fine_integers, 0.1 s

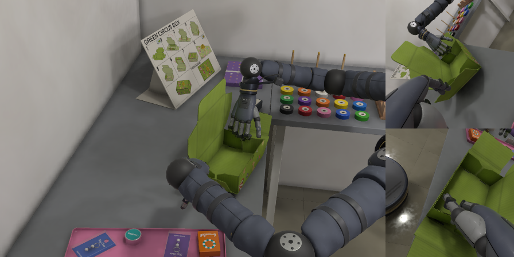R 558 -141 63, -10 -28 -96, -6 96 -28, 0, tips 64 96 79, 23 81 105, 5 84 111, -13 79 106, -32 68 91. L 542 292 120, 29 -18 -94, -6 98 -21, 96, tips 15 10 124, 24 -103 125, 7 -104 125, -10 -40 66, -21 -39 59. Base. Camera 40 1174 962, 42 -73 -54, -87 -50 1
55798,-14073,6265,683,-30075,4273,0,6410,9575,7936,2303,8122,10488,469,8375,11148,-1334,7864,10630,-3201,6837,9095,54210,29177,12026,-1334,28398,-2875,9600,1472,1031,12359,2371,-10307,12503,650,-10375,12546,-1009,-3990,6603,-2118,-3903,5932,0,0,0

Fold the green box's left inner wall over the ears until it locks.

55818,-14429,4936,665,-29796,4825,0,6411,9572,7937,2417,8209,10681,465,8380,11147,-1628,8396,10839,-3221,6890,9128,54577,27888,8992,-1232,28306,-3582,9229,1475,263,12565,2372,-9818,12654,651,-10044,12596,-1012,-4035,6499,-2082,-3909,5942,-1,0,-2
